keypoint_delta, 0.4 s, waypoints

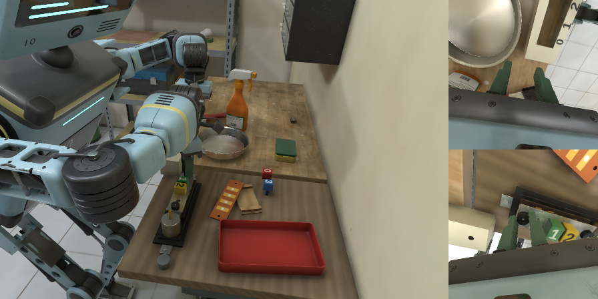R -81 496 646, 0 100 -1, 39 0 -92, 20. L -82 463 921, 0 100 -1, -99 0 13, 38. Base. Camera 563, 2 55 84, 100 -4 0

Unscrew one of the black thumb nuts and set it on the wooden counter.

R500501500485500480516500520 L500500500500500500500500500 B500500500
